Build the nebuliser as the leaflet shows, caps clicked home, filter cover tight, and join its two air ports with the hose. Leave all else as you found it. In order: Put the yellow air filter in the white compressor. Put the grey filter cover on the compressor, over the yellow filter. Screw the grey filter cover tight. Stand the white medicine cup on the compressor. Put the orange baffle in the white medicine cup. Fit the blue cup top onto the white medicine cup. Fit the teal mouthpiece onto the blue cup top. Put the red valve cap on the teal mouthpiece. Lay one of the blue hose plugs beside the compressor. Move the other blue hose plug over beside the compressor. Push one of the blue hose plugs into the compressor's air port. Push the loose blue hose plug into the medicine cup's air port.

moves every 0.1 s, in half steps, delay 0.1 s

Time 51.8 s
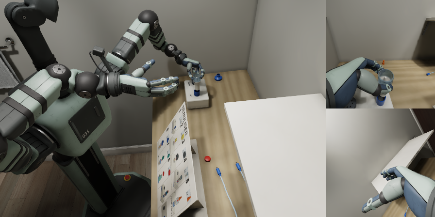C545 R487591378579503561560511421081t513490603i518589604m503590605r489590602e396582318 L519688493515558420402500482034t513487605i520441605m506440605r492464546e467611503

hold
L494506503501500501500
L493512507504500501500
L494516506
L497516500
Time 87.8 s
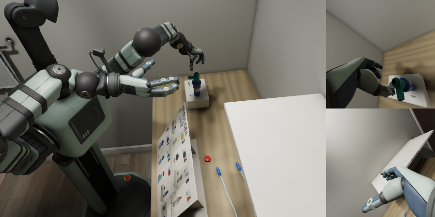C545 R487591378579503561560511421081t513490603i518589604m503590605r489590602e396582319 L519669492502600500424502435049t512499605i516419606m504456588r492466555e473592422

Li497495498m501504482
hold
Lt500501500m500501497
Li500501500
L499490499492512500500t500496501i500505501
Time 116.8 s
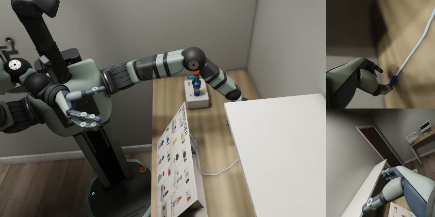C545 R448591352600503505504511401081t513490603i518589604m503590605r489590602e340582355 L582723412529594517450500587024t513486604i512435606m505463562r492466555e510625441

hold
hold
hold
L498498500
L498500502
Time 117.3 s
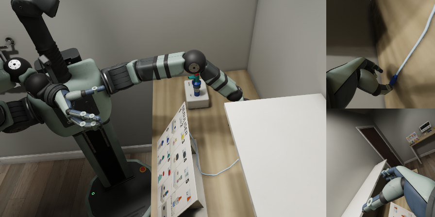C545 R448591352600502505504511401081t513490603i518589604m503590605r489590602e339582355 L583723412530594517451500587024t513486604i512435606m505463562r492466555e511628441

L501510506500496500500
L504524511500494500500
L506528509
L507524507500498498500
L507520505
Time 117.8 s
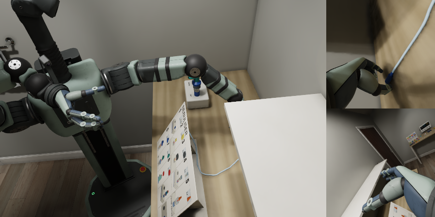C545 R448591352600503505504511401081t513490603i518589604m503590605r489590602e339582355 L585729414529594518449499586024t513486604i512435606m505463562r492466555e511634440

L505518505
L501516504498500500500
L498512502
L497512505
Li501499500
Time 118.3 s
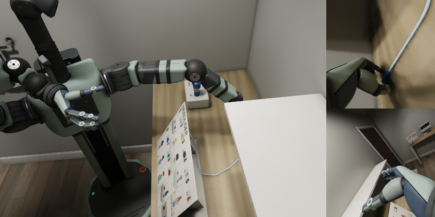C545 R447590352600502505504511401081t513490603i518589604m503590605r489590602e340582355 L586732414530594517448501586024t512486604i512436605m506463562r492466555e511639440

hold
hold
L497506505t501499500i501501500
L497500505t501495500i501505500
hold
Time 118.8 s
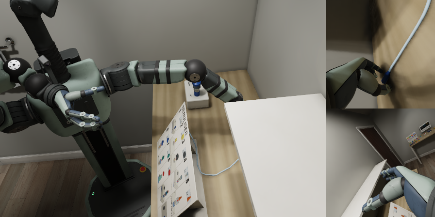C545 R448591352600502505504511401081t513490603i518589604m503590605r489590602e340582355 L586732414530594517448501586024t512486604i512436605m506463562r492466555e511638440

hold
Lt500496500i500505500
Lt500496500i500505500
Lt500496500i500505500
Lt500496500i500506500
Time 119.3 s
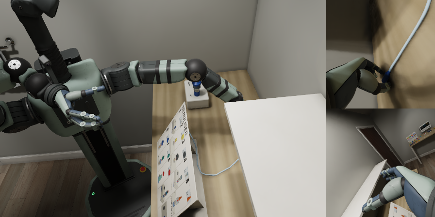C545 R448591352600502505504511401081t513490603i518589604m503590605r489590602e340582355 L586731414530594517449501586016t512481604i512441606m506463562r492466555e512638440

Lt501496500i501507500
Lt501496500i501507500
Lt500496500i501508499
Lt500496500i501509499
Lt500496500i501508499
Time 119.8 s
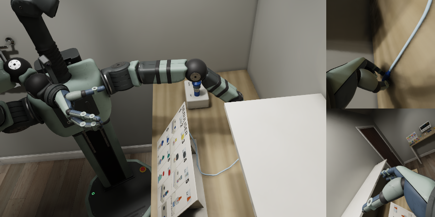C545 R448591352600502505504511401081t513490603i518589604m503590605r489590602e340582355 L586731414530594517449501586007t513475604i513448606m506463562r492466555e511638440

Lt500496500i501507500
Lt500499500
L495502505t500496499i501507498
Lt501492497i502511495m500500498r500500498
Lt501489496i502513494m500500497
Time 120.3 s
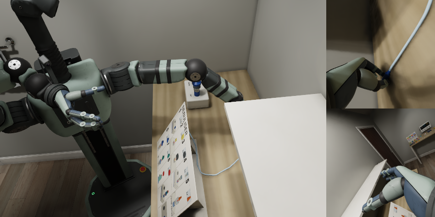C545 R448591352600502505504511401081t513490603i518589604m503590605r489590602e340582355 L586731414530594517449501586004t512473605i513451607m506463562r492466555e511638440

Li502512495r500500497
Lt501488497i502512496m500500497
L484492517501494504500r500500498
L468482539501484506500m500500497r500500498e500458529
L455480552498478508500t501489497r500500498
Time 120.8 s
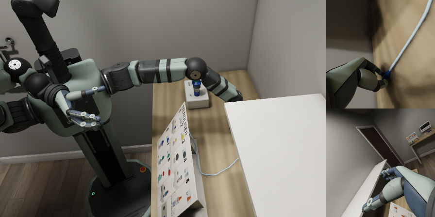C545 R448591352600503505504511401081t513490603i518589604m503590605r489590602e340582355 L584731416528594518446500584003t513473604i513451606m506463558r492466551e511636441

L448486559496476507500t501493498i501508498m500500497r500500498
L445492562496476507500t501494498i501506498r500499498
L445494562498474510500r500499499
L444496558498476508500m500500501
L440496555497476505500r500499501
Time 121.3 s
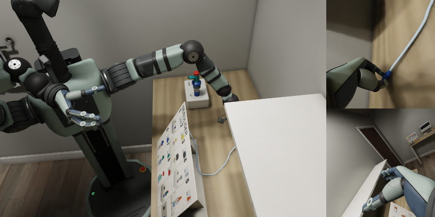C545 R448591352600503505504511401081t513490603i518589604m503590605r489590602e339582355 L570729433515597521427497569003t513473604i513451606m506463555r492465549e509622452

L435496552493478503500
L433496548494480501500
L431498548494480501500
L432498546494480501500
L432500546494480501500
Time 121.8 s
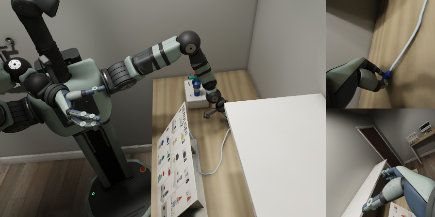C545 R448591352600502505504511401081t513490603i518589604m503590605r489590602e339582355 L553728446510598518416499554003t513473604i513451606m506463556r492465550e507614455

L432500546494480501500
L429498539494480501500
L424498532493480503500e495494513
L423498528495480505500e495494515
L422500525495482505500e501502506
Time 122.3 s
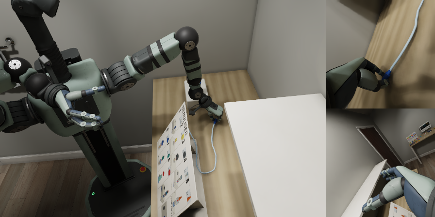C545 R448591352600503505504511401081t513490603i518589604m503590605r489590602e340582355 L536729454506599514408500539003t513473604i513451606m506463556r492465550e505612457

L422500525493482503500e507510493
L422500525495480503500
L430506523495482505500
L444512517495486503500
L465512511498492502500
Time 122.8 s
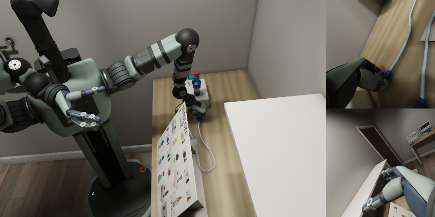C545 R448591352600503505504511401081t513490603i518589604m503590605r489590602e340582355 L517730460500600510403498523003t513473604i513451606m506463556r492465550e506615459

L484506507
hold
hold
R494532478500496500500t500501500i500499500m500499500r500499500 Lt500495499
R492566456500490500500t500504501i500496501m500496500r500496500 Lt500498499i501503499
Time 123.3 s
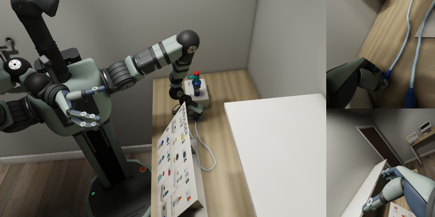C545 R448591352600502505505511401081t513490603i518589604m503590605r489590602e340582355 L514731461500600509402498521003t513473604i513451606m506463556r492465550e507618461

R488592435500486500500t500507501i500493501m500493500r500493500 Lt500501500i500499500
R488600426500486500500t500509501i500491501m500490500r500491500 L496498497
R488602428500486498500t500511500i500490500m500489500r500490500
R489602433500484498500t500511500i500490500m500489500r500489500 L498492502t500501500i500499500
R490594437498484500500t500511500i500490500m500489500r500489500 L502458498501504504500t500502500i500498500
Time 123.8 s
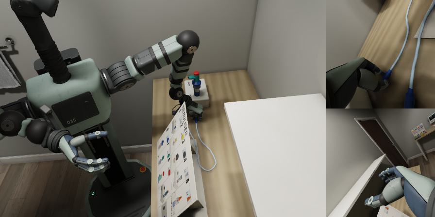C545 R446616335599502516516512402062t513502605i518576606m503577605r490578602e330603337 L514731461500600509402498521006t513475604i513450606m506463556r492465550e507618461

R491586441498486500500t500511500i500489500m500489500r500489500e465598473 L505418493502510511500t500506500i499493500m500500501r500500501
R491570451498490500500t500511500i500489500m500489500r500489500e477576483 L515392485508520522500t499509500i499490500m500501503r500501503
R491550464498492498500t500506500i500497500m500498500r500494500 L521384478514528531500t500511500i500489499r500501504
R494524480t500498500i500499500m500499500r500499500 L527382477517534538500i500492499m500501503r500501504
R497508495t500499500i500497500m500498500r500498500 L529382477518538542500t500503500m500499504
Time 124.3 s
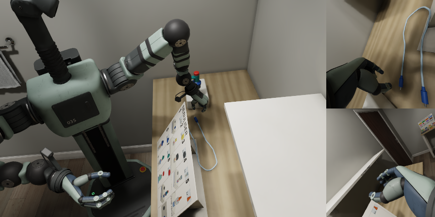C545 R444635321597502526526511404037t513515605i518564606m503565605r490563602e322627330 L518705457482596520411475538022t513486604i513438605m506464559r492466554e492592434

Rt500504500m500495500r500497500 L531382476518540544500i500498500
Rt500505500i500496500 L529384475518540544500r500500501
Rt500508499i500495499m500498499 L528384473518538544500
Rt502524493i500486496m500493498r500499500 L526386471518538544500
Rt500501500i500501500m500499500 L526386471518540544500
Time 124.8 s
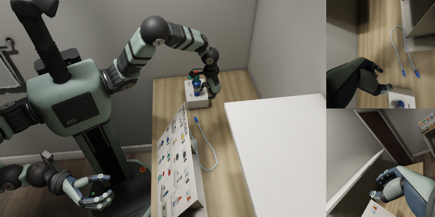C545 R445635322597502526526511404025t513521604i518558605m503560605r490561602e322627330 L525677451461581543441442556024t513486604i513436605m506463562r492466555e480584424

Rt500494501m500501501 L522386472516540544500
Rt499488503 L500398461516538542500
L472412447515534540500
L436440430512528531500
L408466419507522524500
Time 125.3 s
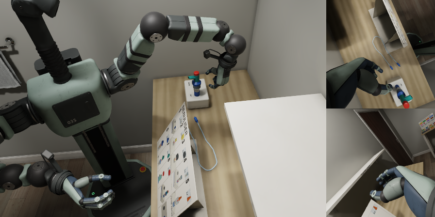C545 R445635322597502526526511404028t513519605i518560605m503559605r490560602e322627330 L525651441454558567486420559024t513486604i513436605m506463562r492466555e479582427

L392482415506518520500
L388486417506518520500
L392488419507518518500
L394488420505516517500
L394488418504516519500
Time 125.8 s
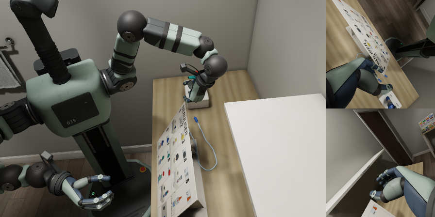C545 R444635322597502526526511404028t513519605i518560605m503560605r490560602e322627330 L498646419458545579510416553024t513486604i513436605m506463562r492466555e464576421

L394486418504516519500
L396486418505516517500
L396488418505516517500
L399488421505514517500
L405488426503514517500
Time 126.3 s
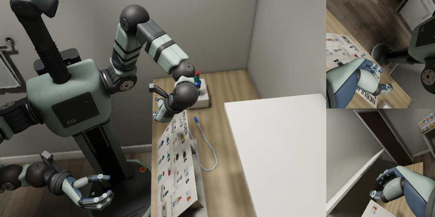C545 R444635322597502526526511404028t513519605i518560605m503560605r490560602e322626330 L471642397465534587531417545024t513486604i513436605m506463562r492466555e466575427

L422490440501510515500
L441492456502506511500
L466494477501502506500
hold
hold
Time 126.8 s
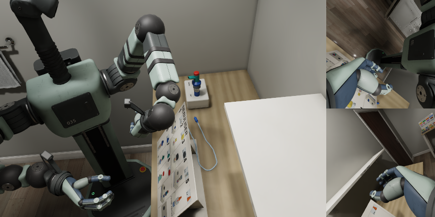C545 R444635322597502526526511404028t513519605i518560605m503560605r490560602e322626330 L456640385469530590542419541024t513486604i513436605m506463562r492466555e477582423

hold
hold
hold
L500502500
L502502502
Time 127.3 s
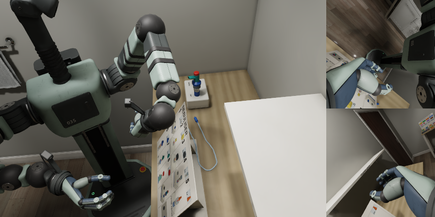C545 R444635322597502526526511404028t513519605i518560605m503560605r490560602e322626330 L456640385469530590542419541024t513486604i513436605m506463562r492466555e477582423

hold
hold
hold
B500500501
B500500506
B499499513
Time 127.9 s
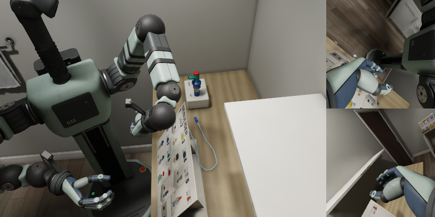C545 R445635322596502526526511404028t513519605i518560605m503560605r490560602e322626330 L457640385468530590542419541024t513486604i513436605m506463562r492466555e477582424

B498498520
B497498527
B497497534
B496497541
B496496548
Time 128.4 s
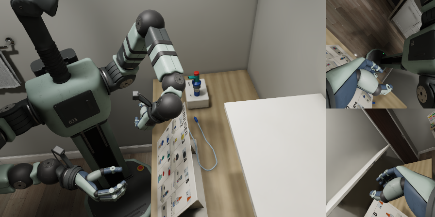C545 R455635330593502537536511407028t513519605i518560605m503560605r490560602e332626325 L460640394459530586537419546024t513486604i513436605m506463562r492466555e476582435

B496496554
B495495559
B494495564
B494495569
B494494574
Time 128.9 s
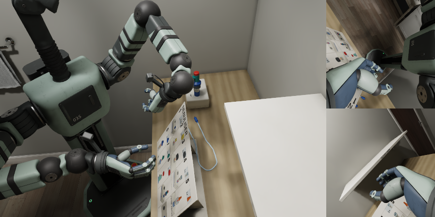C545 R474635350583502556556511418028t513519605i518560605m503560605r490560602e355626318 L465640414441530575526419553024t513486604i513436605m506463562r492466555e472582457

B494494577
B493493581
B493493584
B493493586
B493493587
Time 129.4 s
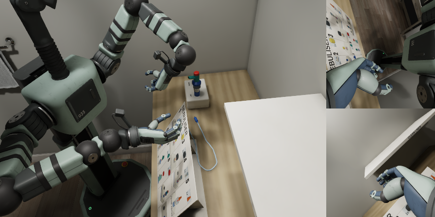C545 R492635382563502578577511437028t513519605i518560605m503560605r490560602e387626317 L464640441422530555510419558024t513486604i513436605m506463562r492466555e458582483

B492493587
B492493587
B493493587
B493493586
B493494585
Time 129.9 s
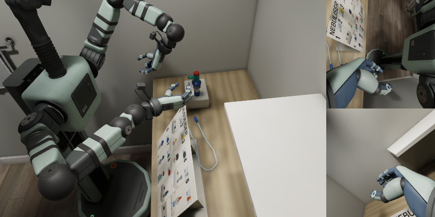C545 R498635417538502592592511462028t513519605i518560605m503560605r490560602e414626324 L456640465409530530493419558024t513486604i513436605m506463562r492466555e440582502

B493494583
B494494580
B494494576
B494494572
B494494568
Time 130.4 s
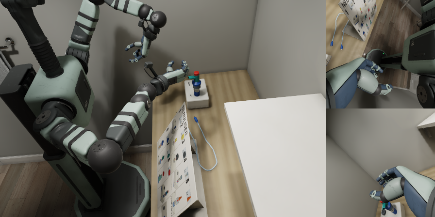C545 R495635456507502600599511492028t513519605i518560605m503560605r490560602e446626343 L439640489405530500475419553024t513486604i513436605m506463562r492466555e410582520

B494495563
B495496557
B496496551
B496496545
B496497538
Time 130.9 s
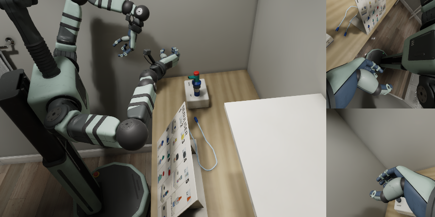C545 R487635478489502599599511511028t513519605i518560605m503560605r490560602e459626356 L426640499406530483465419548024t513486604i513436605m506463562r492466555e393582525

B497498531
B498498525
B499499518
B499499510
hold
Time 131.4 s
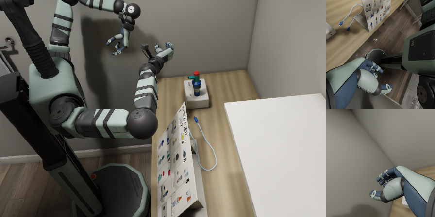C545 R481635488479502598597511520028t513519605i518560605m503560605r490560602e466626366 L418640504408530474461419544024t513486604i513436605m506463562r492466555e382582526

L498500498
hold
hold
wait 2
E489501
E465504
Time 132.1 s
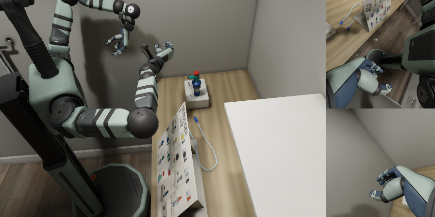C545 R481635488479502598597511521028t513519605i518560605m503560605r490560602e466626366 L418640504408530474461419544024t513486604i513436605m506463562r492466555e381582526

E432507
E399510
E372513
E353515
E344516
